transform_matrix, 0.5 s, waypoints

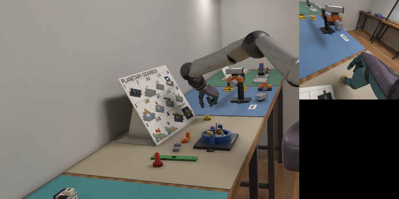R 627 -450 74, 30 -29 -91, -70 -72 0, 14, tips 15 27 125, 15 67 126, 6 43 74, -10 40 67, -21 39 59. Camera -91 1127 467, 54 -82 -20, -84 -53 -8
matrix: 0.653 -0.696 0.300 0.627 -0.632 -0.718 -0.291 -0.450 0.418 0.000 -0.909 0.074; gripper: 0.014; thumb: 0.015 0.027 0.125; index: 0.015 0.067 0.126; middle: 0.006 0.043 0.074; ring: -0.010 0.040 0.067; little: -0.021 0.039 0.059

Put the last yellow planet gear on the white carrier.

matrix: 0.655 -0.690 0.308 0.629 -0.625 -0.724 -0.291 -0.449 0.424 -0.002 -0.905 0.024; gripper: 0.017; thumb: 0.015 0.025 0.125; index: 0.015 0.069 0.126; middle: 0.006 0.044 0.074
